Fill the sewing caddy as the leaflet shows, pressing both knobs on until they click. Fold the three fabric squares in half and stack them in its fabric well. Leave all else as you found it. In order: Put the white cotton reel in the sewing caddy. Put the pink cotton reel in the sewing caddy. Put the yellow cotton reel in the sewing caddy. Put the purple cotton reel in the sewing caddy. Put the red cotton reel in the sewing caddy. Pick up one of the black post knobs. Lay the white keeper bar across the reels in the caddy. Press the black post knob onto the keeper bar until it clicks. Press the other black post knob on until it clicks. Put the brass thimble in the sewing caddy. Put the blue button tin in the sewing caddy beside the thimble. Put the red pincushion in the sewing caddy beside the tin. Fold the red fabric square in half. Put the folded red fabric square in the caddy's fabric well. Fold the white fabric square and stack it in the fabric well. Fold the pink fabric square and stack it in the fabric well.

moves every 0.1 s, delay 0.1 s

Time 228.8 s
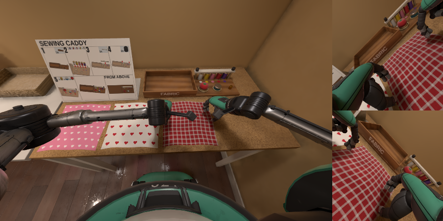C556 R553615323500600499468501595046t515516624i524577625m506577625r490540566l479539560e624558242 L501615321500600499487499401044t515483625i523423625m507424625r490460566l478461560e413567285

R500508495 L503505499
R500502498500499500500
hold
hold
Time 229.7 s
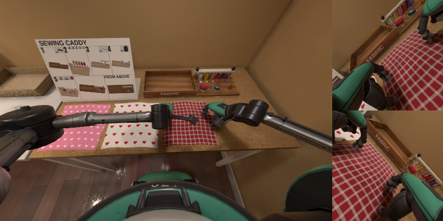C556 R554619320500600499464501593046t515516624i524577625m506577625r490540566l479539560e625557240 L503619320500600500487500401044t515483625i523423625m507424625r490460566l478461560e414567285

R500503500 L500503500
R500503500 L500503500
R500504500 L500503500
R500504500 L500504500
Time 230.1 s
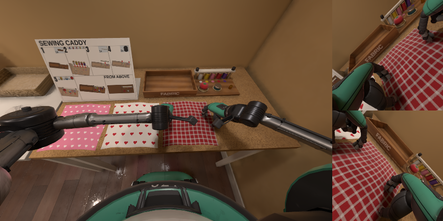C556 R554621320500600499464501593046t515516624i524577625m506577625r490540566l479539560e624558240 L503620320500600500487500401044t515483625i523423625m507424625r490460566l478461560e415568285

R500503500 L500504500
R500504500 L500504499m500499500
hold
Rt501501500 Li501500500
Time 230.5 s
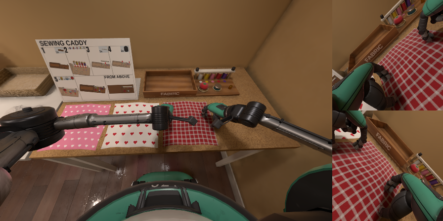C555 R554621320500600499464501593046t515516624i524576625m506577625r490540566l479539560e624558241 L503620320500600500487500401044t515483624i523423625m506423625r490460566l478461560e415568285

R500503500
Rt501502500
hold
Ri500501500 L500503500
hold
Lt501501500
hold
Rt501503500m500500501
Lm499499501
Rt501506500i500496500m500495500 Lt500495500i500505500m500504500
Lm500505500
Rt500506500i500495500m500495500
Rt500501500i500496500m500495500 L499504499t500495500i500505500m500505500
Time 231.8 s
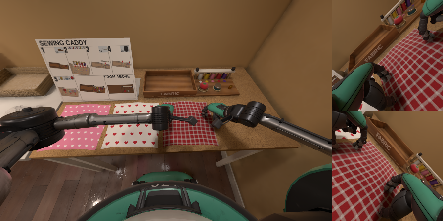C556 R554621320500600499464500593043t515516625i524573625m506574625r490540566l479539560e624558240 L503620321500600500487500401040t515481624i524426625m506426625r490460566l478461560e415568285

Ri500496500m500495500 Li500505500m500505500
Ri500496500m500494500 Li500505500m500505500
R501503499499500500500i500496500m500499499 Lt500494500i499506500m500505500
Ri500496500 Li499506500m500501500
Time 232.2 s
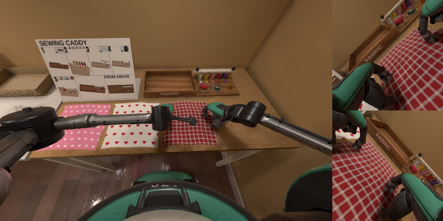C556 R553621320500600500464500593041t514515625i524568625m506573626r490540566l479539560e624559240 L503620320500600500487500401036t515480625i524429626m506428626r490460566l478461560e415568285

Ri500496500 L499504499t500493500i499507500
Ri500495500 Lt501493499i500503499
R500504499m500501501 Lt501493500
Rt500503500i500498500 L499504498t500494500
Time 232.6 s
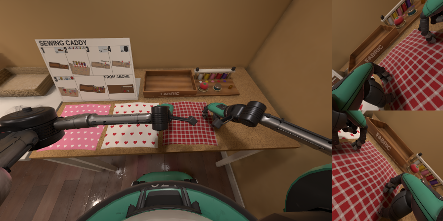C556 R554621320500600499464500593039t515516625i524566626m506573625r490540566l479539560e624558240 L503620321500600501487501401029t515474625i524431626m506429626r490460566l478461560e415568285

Rt501516498i499493498m500494499r500500499l500500499
Rt503530493i498486496m500487496r500500497l500500497 Lt500494499
R501504499t504538487i497480493m499482493 Lt500494499
R501503499t503528489i497481494m499485495r500500497l501500497 L499503501t501493498i499502500m500504499
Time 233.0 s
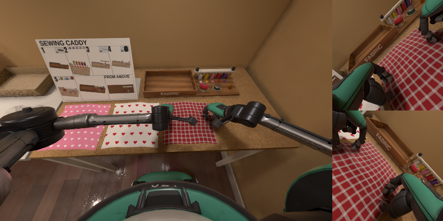C556 R553622320500600499464500593011t516536621i523559624m506564623r490540564l479539558e624559240 L503620320500600500487500401025t515470625i524433625m506428626r490460566l478461560e415568285

Rt501515494i498488496m500490497r500500497l501500497 Lt502480493i499508498m500510497r500500497l501500498
R500502500i499487496 Lt504469486i498514495m499516494
R501503500t502513494i499486494m500495499r499500497l500500498 Lt504471486i498516495m499515494r500500497l501499497
Rt503515493i498485494m500494499r499500497l500500498 L499502500t502483491r500500497
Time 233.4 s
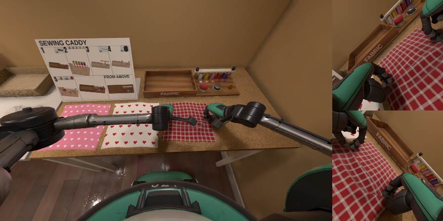C556 R554622320500600499464501593000t516546618i523552623m506553619r491540561l480539555e624559240 L503621320500600500487500401000t517450618i523439623m506440622r490460564l479461558e415569284

Rt503516493i496485495m500494499 L500503500t502485493m500506498r500500497l501500497
Rt503517492m500494498r500501497l500501498 Lt502484492i498513496m500507498r500500497l500500498
Rt503519491i493487496m499493498 Lt502483491m500508497r500500497l500500498
Rt503520490i493487495m499493498 Lt502482490i498514495m500509496l500500498
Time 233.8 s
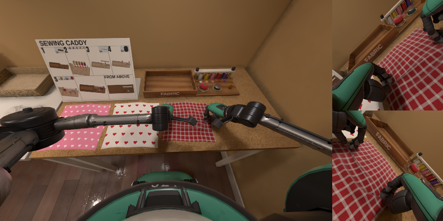C556 R554622320500600499464500593000t516546620i526547624m506550620r490540558l479540552e624559240 L503621320500600500487500401000t517450619i523440624m506442622r490460560l479460555e415569285

R500504498t503521489m499492497r500501499l500501499 Li498515494r500499497l500499498
Rt504523488i493486493m499492496 Lm499509496l500499498
R501505500t504524488i494484492m499492496r500502499l500501499 Lt502481490
Li498515495r500499499l500499499
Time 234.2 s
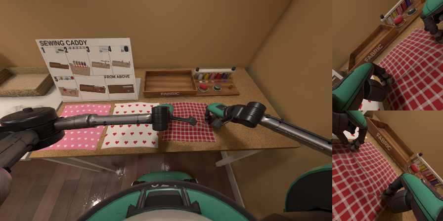C555 R553622320499600499464500593000t514546620i523547625m504548621r490542556l478541551e624558240 L503621321500600500487500401000t517450619i523440624m506442622r490459557l478459552e415569285

Rl500501500 Ll500499499
L499504499t503481489m500510495r499499499
Rt506524487m502492496 Lt503480489i497515494r499499499
Lm500511495
R502504500 L499503500r500499499
R502502500 L499501500
R502499500 L499499500t503480488i497516494
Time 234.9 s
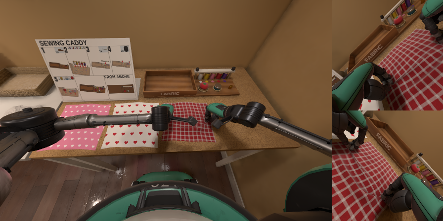C556 R553622320499600499464500593000t513546621i523546624m503547621r490543556l478542551e624559240 L503621320501600500487500401000t517449620i524441624m507442623r490458556l478458551e415569285

R502495500 L499495500
R501492500m502492496 L499492500t503479488
R500490500 L500490500t502481489m499509496
R499490500m501492495 L500490500
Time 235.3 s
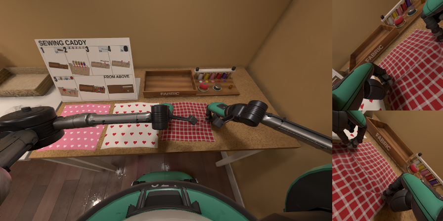C556 R554620320500600499464501593000t514549620i523545624m504547621r490543556l478542551e624557240 L503619320500600500487500401000t517446618i524445624m506446621r490457556l478458551e414568284

R499490499t503522488m499490494 L500490500
R500491500 L500491500t499511506i500500501m500497504r500502510l501503509
R500495500i495487493 Lt499510506i500502501m500498504
Ri495488493 Lt499509505m500499503
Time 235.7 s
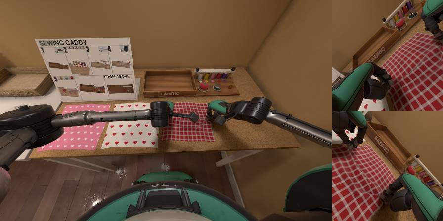C556 R554616320500600499464501593000t515549620i524546624m505547622r490543556l478542551e625555241 L503615320500600500487500401000t516446619i524444625m506446622r490458558l478459553e414567285

Lt499509503i499506499m500502501r500500503
Rt504517491i497492496m501493496 Lt499517503i499498500m500495501
R500499500500501500500t501495501i500507501m501510502r499500503l501499503 Lt499520502i500492500m501488501
R499499501t500468505i502530503m501530504r500497505l501497505 L499499501500499500500t499525503i499486500m501483501
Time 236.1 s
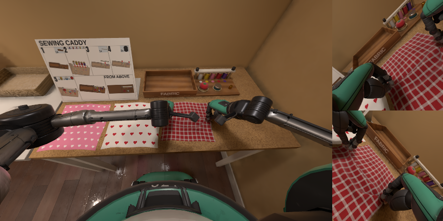C556 R553616320500600499464501593000t516551620i524546624m505547622r490543556l478542551e625555241 L503614320500600500487500401000t516451622i525444626m506448624r490460566l479461560e414567285

R499500501500502500500t499458505i500538501m500538503r500498508l501498507 L499499502t499521500i499484499m500482500
R499500501500503500500i500529501m501530504 L499500502500498500500t500520500i499482499m500482500
R498500500t499477500i498518499m500516500r500500504l500500504 Lt500519500i500482500m500482500
R498500500500502500500i499507499r500500502 L500500501500498500500t500516500i500485500m500486500
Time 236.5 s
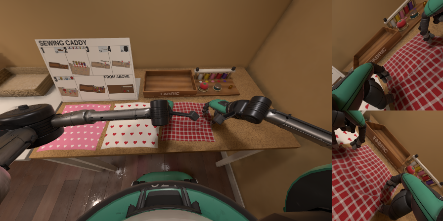C556 R553615320500600499467501594052t516515625i525582627m507582626r490541564l479539558e625556241 L503614321500600500489500401039t515480624i524426625m506425625r490460566l479461560e415567285

R498500501500503500500 L500500502
R498500501500503500500 L499500502500499500500m500496500
R499500500500502500500 L499500502500499500500
R498500500500502500500 L499500502500498500500
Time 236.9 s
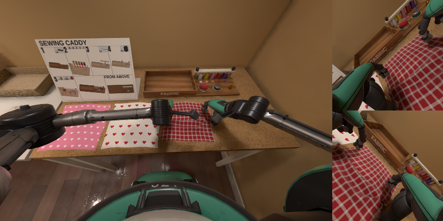C556 R552615321500600499470501596069t515505625i524589626m507589626r490541566l479539560e623559241 L503614321500600500491500400069t515495625i524411625m506412625r490460566l479461560e415567285

R498500500500503500500 L499500502
R499500501500503500500 L499500502500499500500
R499499501500502500500 L499500502500498500500
R498499500500502499500
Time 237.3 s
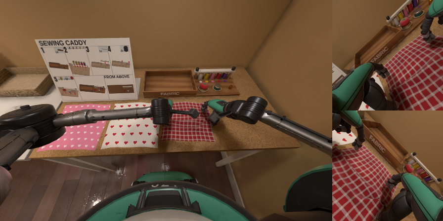C556 R552616321500600499474501597069t515505625i524589626m507589626r490541566l479539560e623561241 L502614322500600500493500400070t515496624i524411625m506411625r490460566l479461560e415567285

R498500500500503499500 L500500501500499500500
R499500501 L499500502500499500500
R499500501500502500500 L499500501500498500500
hold
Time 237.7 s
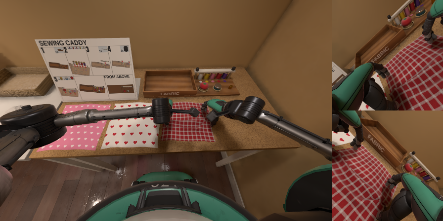C556 R551615321500600499477501597069t515505625i524589626m507589626r490541566l479539560e621563242 L502614323500600499495499400070t515496624i524411625m506411625r490460566l479461560e416567286

L500500500
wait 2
R500501499 L500501500
R500503499 L500503500
R500505500 L500505500
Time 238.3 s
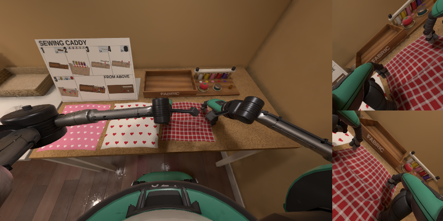C556 R551616321500600499478501598069t515505625i524589626m507589626r490541566l479539560e621564242 L502615323500600499496499400070t515496624i524411625m506411625r490460566l479461560e416568286

R500507500499500501500 L500506500
R500507499 L500507500
R500507499 L500507500
R500505500 L500505499501500500500
